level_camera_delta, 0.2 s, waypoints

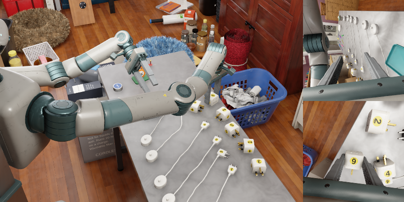R 252 1128 1327, 0 100 1, -76 0 -65, 49. L -26 977 1227, 46 43 -78, -40 88 25, 65. Camera 1151, -2 65 76, 100 2 0

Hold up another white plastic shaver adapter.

R500500500499499500488 L500500500501499500500
